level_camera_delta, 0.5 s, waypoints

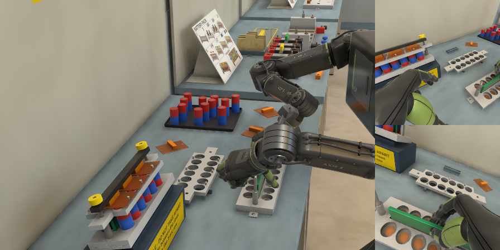R 194 754 1381, -10 94 -34, -95 0 30, 2, tips 15 37 124, 25 54 125, 7 55 125, -10 43 56, -22 42 51. L 121 618 1070, 24 86 45, 89 -1 -46, 96, tips 15 12 123, 24 -105 124, 6 -106 125, -10 -40 66, -22 -39 60. Base. Camera 822, -2 40 91, 100 4 0

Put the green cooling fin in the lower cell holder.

R500509497497500501498t505525489i496488494m499487494r500500500l501499501 L500500500t500500500m500500500r500500500l501500501 B500500500
